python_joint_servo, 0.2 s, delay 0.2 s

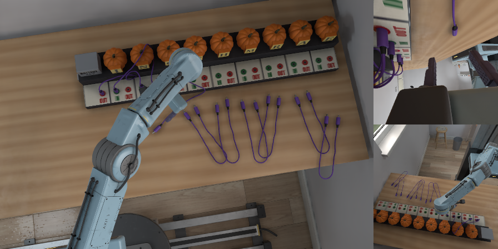R joints 24 72 -34 41 -17 148 -46, 586 -293 87, -32 55 -77, -87 -50 1, 60. Torso joints 531. Base. Camera 330 -346 1200, 15 -3 -99, -17 -99 0
arm.servo_j([0.420, 1.262, -0.602, 0.708, -0.291, 2.576, -0.800])
arm.gripper.move(0.060)
torso.move(0.531)
base.move(0.000, 0.000, 0.000)

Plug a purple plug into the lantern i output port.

arm.servo_j([0.383, 1.213, -0.592, 0.946, -0.276, 2.441, -0.873])
arm.gripper.move(0.022)
